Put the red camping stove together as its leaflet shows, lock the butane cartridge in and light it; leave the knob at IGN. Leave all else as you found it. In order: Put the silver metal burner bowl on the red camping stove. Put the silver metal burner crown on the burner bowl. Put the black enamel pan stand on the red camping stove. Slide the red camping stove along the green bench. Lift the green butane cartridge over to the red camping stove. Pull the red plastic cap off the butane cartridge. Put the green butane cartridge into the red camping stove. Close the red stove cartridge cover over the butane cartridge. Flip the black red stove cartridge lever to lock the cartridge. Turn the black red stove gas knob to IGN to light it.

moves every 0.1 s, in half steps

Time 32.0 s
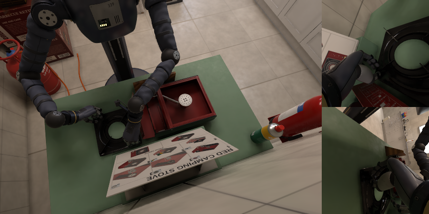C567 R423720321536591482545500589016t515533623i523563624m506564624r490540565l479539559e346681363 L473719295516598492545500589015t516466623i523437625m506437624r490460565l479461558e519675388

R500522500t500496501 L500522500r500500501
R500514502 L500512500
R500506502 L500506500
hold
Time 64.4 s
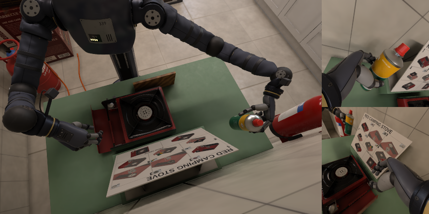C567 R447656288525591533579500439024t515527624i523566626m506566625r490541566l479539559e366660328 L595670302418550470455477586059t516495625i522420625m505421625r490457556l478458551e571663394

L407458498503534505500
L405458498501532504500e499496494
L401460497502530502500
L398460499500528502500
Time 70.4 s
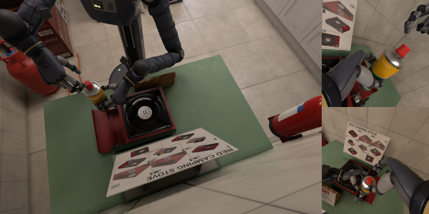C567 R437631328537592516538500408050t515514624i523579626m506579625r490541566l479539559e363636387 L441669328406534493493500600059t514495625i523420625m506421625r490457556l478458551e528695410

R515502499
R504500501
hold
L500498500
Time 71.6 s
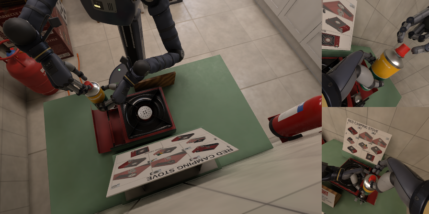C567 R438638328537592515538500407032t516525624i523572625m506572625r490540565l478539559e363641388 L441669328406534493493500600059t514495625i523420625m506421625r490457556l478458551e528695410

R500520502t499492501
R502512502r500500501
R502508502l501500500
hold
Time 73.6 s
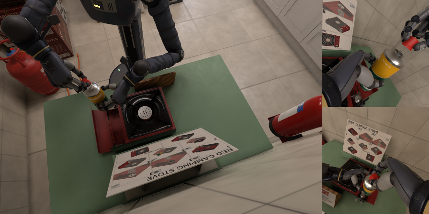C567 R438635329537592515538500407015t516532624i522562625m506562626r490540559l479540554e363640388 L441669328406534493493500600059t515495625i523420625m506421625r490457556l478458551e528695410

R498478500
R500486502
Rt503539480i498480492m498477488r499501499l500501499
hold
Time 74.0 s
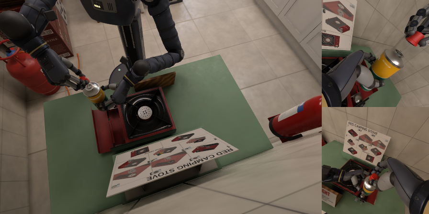C567 R438633329537592515537500407015t516532624i524561625m507563626r490541557l479541552e363638387 L441669328406534493493500600059t515495625i523420625m506421625r490457556l478458551e528695410

hold
R493498495t503537481i496483492m498478488r500501499l500501499 L500498500498504498500
R482498486 L500498498495506495500
R468504478t503536482i497483493m498478489r500502499 L501496494491512492500
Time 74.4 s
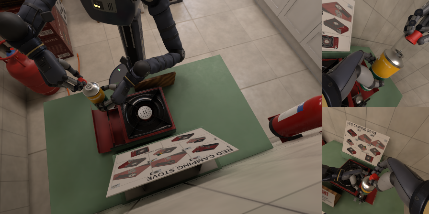C567 R436632327537592515538500407015t515532624i523561625m507563626r490542556l478542551e363637387 L441669328407537495496502600059t515495625i523420625m506421625r490457556l478458551e529694409

R453514471t503537482 L501496494488516488500
R440532464t504539481i498482493m498477488 L504494491485520483500
R433550465498500500500t504538481 L502496490483524481500
R436570473 L504494491484524479500
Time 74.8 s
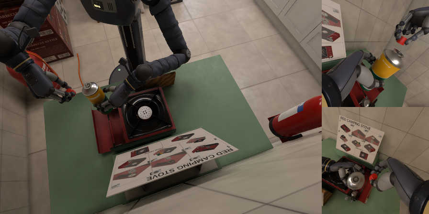C567 R424639320537592515538500407015t515532624i525560625m507563626r490543556l478542551e358640389 L442669326412547504511512599059t515495625i523420625m506421625r490457556l478458551e535687402

R443584481t503537482i496484493m498478488 L504494491482524476500t502453490
R449592488500500502500 L502494490482524476500
R454596493t504536483 L502494490484522477500
R458598496498500502500t503535482m506477487 L504494491484520475500
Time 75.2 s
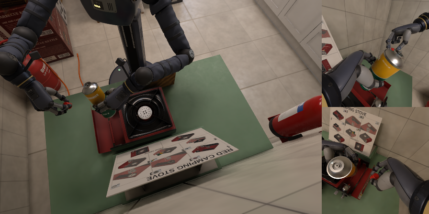C567 R412661316537592515538500407010t516535623i524559624m499562625r490543556l478542551e353652395 L443669324425565512533521592059t514495625i523420625m506421625r490457556l478458551e538679393

R460598498t500528487i497488495m506479489 L502494490484520475500
R461598501498500502500t499524490i497489496m506480490 L500494490485522473500
R463598501497500504500e482540531 L502494490485520473500
R462600499t501526488i498495498e484536532 L502494490485520473500
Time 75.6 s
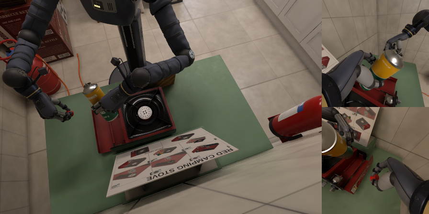C567 R403683316535593513538499407009t512534623i523554622m509564626r490543556l478542551e349662402 L444669322442580515551522583059t514495625i523420625m506421625r490457556l478458551e537672386

R464600499498500502500 L500496490485520471500
R463600501498500502500t505525489i499498499 L500494490487518471500
R465600499497500504500t506529487i499496498m496476487 L500494490487518471500
R470596498497500504500 L498494489488518469500
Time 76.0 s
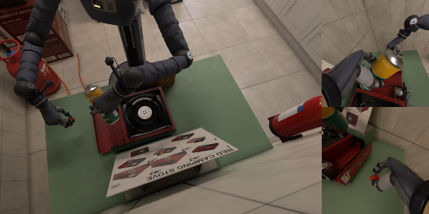C567 R395705315533594512538498408010t512534623i523554622m510565626r490543556l478542551e348670407 L444669319464592513567516572059t514495625i523420625m506421625r490457556l478458551e533666378

R474592499497500504500t506532484i499494498m496474486 L498494489490518469500
R480578500t507533484m495473486 L498494487492518470500
R488562500498502502500m496472485 L498496487492518470500
R494542501 L498496487490518468500
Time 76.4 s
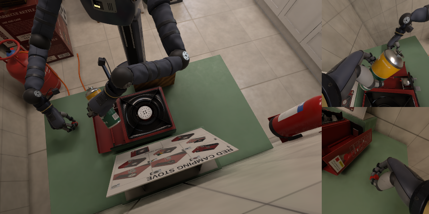C567 R392721315532594510537497407009t517535623i523554623m505564626r490543556l478542551e351675410 L445669316488599510579504561059t514495625i523420625m506421625r490457556l478458551e527658371

R498526500 L496496487492518468500
R500516500 L495496485494518468500
R500512502t500531485i498492497 L495496483494516468500
L495496483495516471500
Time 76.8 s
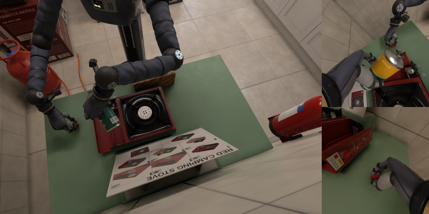C567 R392723315532594509537496407009t518535623i523555623m505563626r490543556l478542551e352676410 L445669313513599505585486551059t514495625i523420626m506421625r490457556l478458551e519651365

L497498485497514475500
Rt498531485m500474486 L496500489497508483500
L497498493498506489500
L499498496t504454490i498520496m500527490
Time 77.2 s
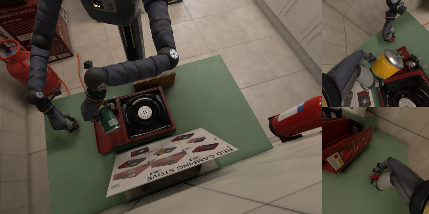C567 R392723315532594509537496407009t518535623i523555623m506564626r490543556l478542551e352676410 L445669311524597503586478546059t514495625i523420625m506421625r490457556l478458551e514646362

Rt497531485i499493497m499474486
hold
hold
Rt496530485i498494497
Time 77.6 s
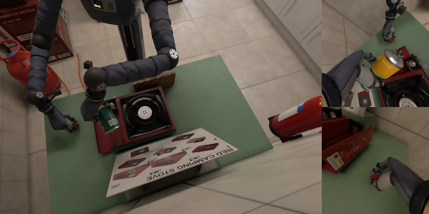C567 R392723315532594509537496407009t518535623i524555623m506564626r490543556l478542551e352676410 L445669311524597502586477545059t516495625i523420625m507421625r490457556l478458551e513646362

hold
L498500498
hold
Rt496532484i499493497m499473485 L498500498
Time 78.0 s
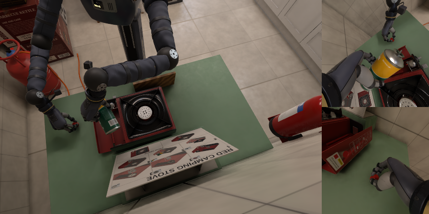C567 R392723315532594509537496407009t518535623i523555623m506564626r490543556l478542551e352676410 L445669311524597502586477545059t516495625i523420625m507421625r490457556l478458551e513646362

hold
hold
R500508502497500507500
R503506505491500515500
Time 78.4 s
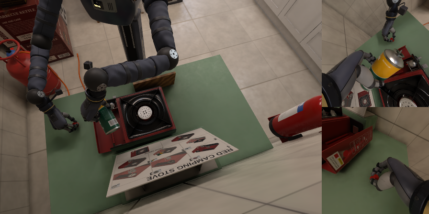C567 R392723315529595507537496407009t518535623i524555623m506564626r490543556l478542551e351676410 L445669310524597502586477545059t516495625i523420625m507421625r490457556l478458551e513646362

R507506507484500519500t494532484i498495498m499473484
R509506508481500523500
R509506506484500521500
R507504503486500518500
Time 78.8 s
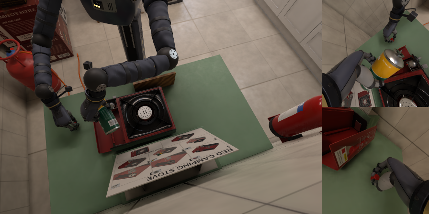C567 R393724316514599495538490408009t512535623i522554623m506566626r490543556l478542551e349679414 L445669310524597502586477545059t516495625i523420625m507421625r490457556l478458551e513646362

R504504503t500532484m499470482
hold
hold
Rt503525490i500499500m499475488
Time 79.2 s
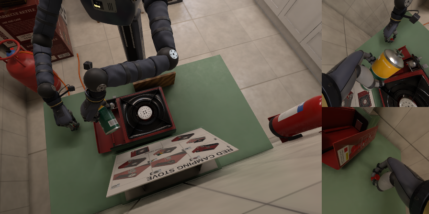C567 R393724316511599493539489408008t510536622i522552622m505566626r490543556l478542551e349679415 L445669310524597502586477545059t516495625i523420625m507421625r490457556l478458551e513646362

Rt501509497m500491497
Rt500499500i500501500m501501500
Rt499498500i500503500m503502500
Rt499497500i500504501m501503500
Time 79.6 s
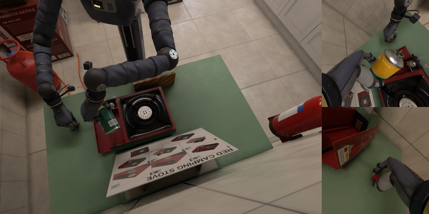C567 R393724316511599493539489408013t510533623i522553622m505569627r490543556l478542551e349679415 L445669310524597502586477545059t516495625i523420625m507421625r490457556l478458551e513646362

Rt499496500i500505501m501503500
Rt502487501i501516502m501509499r500498503l500498504
Rt504488501i501516502m501506499r500496505l500499503 Lt502453490i499519497
Ri501513502m500502499r500499505l501498506
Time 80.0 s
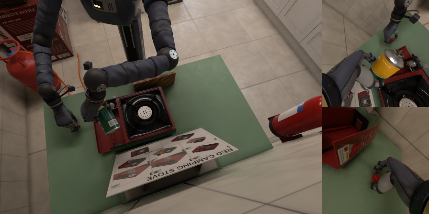C567 R393724316511599493539489408036t513522624i523569624m506576626r490540560l478540554e349679415 L445669310524597502586477545059t516495625i524420626m507421625r490457556l478458551e513646362

Rm500498499r500500503l501500503
Rt501497501i500504501m500499500r500500502l500500503 L500498500
R500492500t501498501i500503500r500500502l500500502e493492497 L500506500498502498500
R500486500r500500502 L500516500497506493500
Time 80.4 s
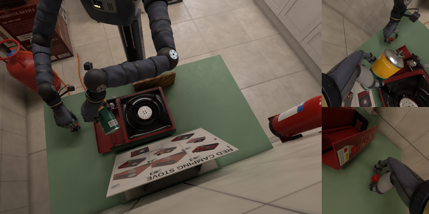C567 R393723316511599493539489408042t514518625i523575625m506575626r490541563l478540558e348679415 L445670310526597502586476545059t516495625i524420626m507421625r490457556l478458551e513646362

R500476502496496501500t501500500r500500502 L500532500494512489500
R499468504494494501500r500500502l501500501 L498548498493518484500
R497462507490490500500r500500502 L496564497490522480500
R494460509484486501500 L495574495488524477500
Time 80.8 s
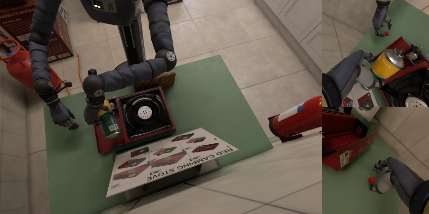C567 R393716317511599487544484412042t515518624i523575625m506575626r490541565l479540559e345677416 L445682309537592491588467534059t516495625i524420626m507421625r490457556l478458551e512649363

R490464512478480500500l500499501 L493580495490522478500
R487466516476478499500 L493578497490518478500
R484470519474478499500 L493570497491512482500
R482470521474476499500 L493556497494506489500
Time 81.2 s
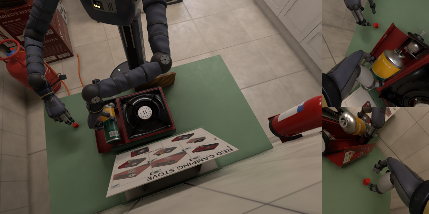C567 R390710319514595473556470423042t515518624i523575625m506575626r490541566l479539560e338677422 L444697307548586481586457526059t516495625i524420626m507421625r490457556l478458551e507654364

R481474523473476501500 L496536499497502493500
R481476525473476501500 L498518500499500496500
R479478524474476499500 L498506500
R477478526474476499500 L500500502
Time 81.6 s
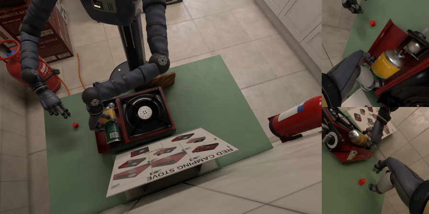C567 R386704324521587456570455444042t515518624i523575625m506575626r490541566l479539560e331676430 L444703307551584480585454526059t516495625i524420626m507421625r490457556l478458551e505656364

R475480526473476501500
R475482526473476501500
R477484526473476501500
R475486526473476501500
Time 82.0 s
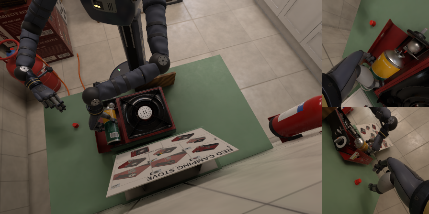C567 R380699329529577444578446467042t515518624i523575625m506575626r490541566l479539560e329678438 L444702307551584480585454526059t516495625i524420626m507421625r490457556l478458551e505656364

R475486526473476501500
R475484526475476501500
R477486522478478500500
R482488519480482500500
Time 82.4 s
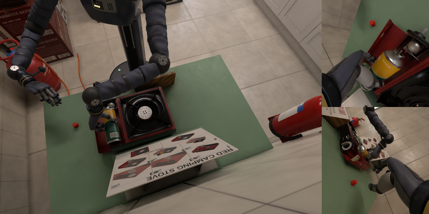C567 R376696334540566436581442491042t515518624i523575625m506575626r490541566l479539560e330681442 L444702307551584480585454526059t516495625i524420626m507421625r490457556l478458551e505656364

R487492514486488499500
R492494509492492500500
hold
hold
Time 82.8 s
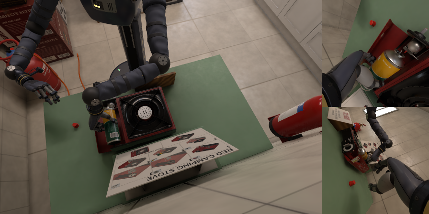C567 R374695335543563435582442498042t515518624i523575625m506575626r490541566l479539560e331682442 L444702307551584480585454526059t516495625i524420626m507421625r490457556l478458551e505656364

hold
hold
hold
L500496502
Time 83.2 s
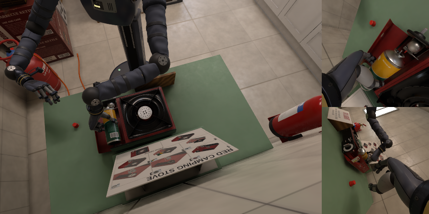C567 R374695335542563435582442498042t515518624i523575625m506575626r490541566l479539560e331682442 L444702307551584480585454526059t516495625i524420626m507421625r490457556l478458551e505656364

hold
hold
hold
L500502502
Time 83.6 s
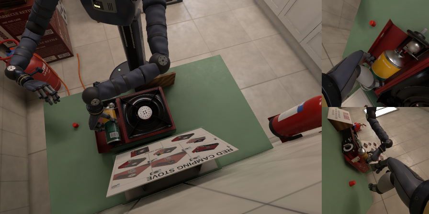C567 R374695335542563435582442498042t515518624i523575625m506575626r490541566l479539560e331682442 L444702307551584480585454526059t516495625i524420626m507421625r490457556l478458551e506656364

L500510502
L500518500
L500520498498500500500
L500528498
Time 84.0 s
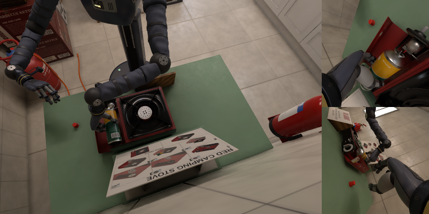C567 R375694335542563435582443498042t515518624i523575625m506575626r490541566l479539560e331682442 L445706307550584479585455527059t516495625i524421626m507421625r490457556l478458551e506657365

L499530496
L497524495
L496520499
L498522502
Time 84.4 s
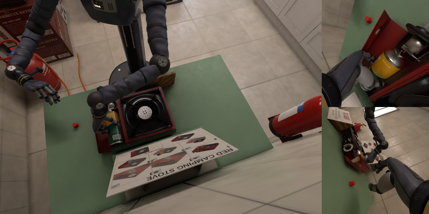C567 R374694335542563435582442498042t515518624i523575625m506575626r490541566l479539560e331682442 L445711306551584479585455527059t516495625i524421626m507421625r490457556l478458551e506660366

L498522502
L502520502
L506516503
L506510503
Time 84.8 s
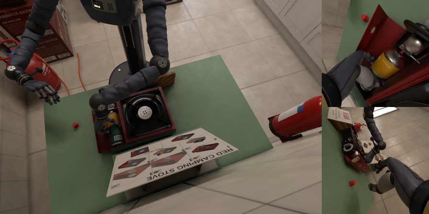C567 R374695335542563435582442498042t515518624i523575625m506575626r490541566l479539560e331682442 L446716306551584479585455527059t516495625i524421626m507421625r490457556l478458551e506662367

L506506503
hold
hold
hold
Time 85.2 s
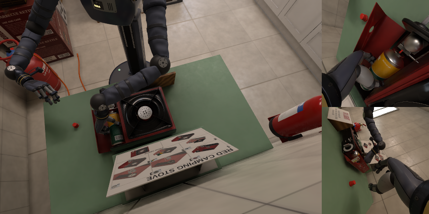C567 R374695335542563435582442498042t515518624i523575625m506575626r490541566l479539560e331682442 L446717307551583479585454527059t515495625i524421626m507421625r490457556l478458551e506662367

L500500500t501475498i499510499m499514496
Lt500499500i500500501m500501500
Lt500501500i500498500m500499500
Lt500503500i500497500m500498500
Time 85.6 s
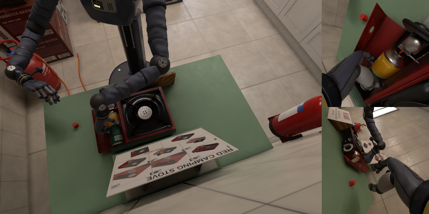C567 R374695335542563435582442498042t515518624i523575625m506575626r490541566l479539560e331682442 L446717307551583479585455527062t515496625i524419626m507419626r490457556l478458551e506662367

Lt500504500i500497499m500497500
Lt500507500i500490500m500489500r500501502l500501501
Lt500508500r500503503l500502504
Lt500509499i500494500m499493500r500501505l500501503
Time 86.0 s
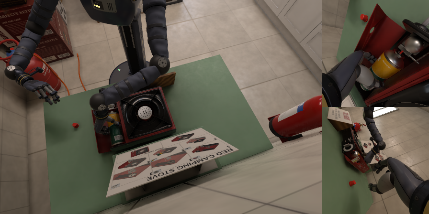C567 R374695335542563435582442498042t515518624i523575625m506575626r490541566l479539560e331682442 L445716307551583479585455527073t515497626i524409626m507409626r490459558l478460554e506662367

L504500501r500501503l501501506
L502494500t500509498r500500502
L500484498t501510498r500500502l501501504
L494472497r500500502e500482492
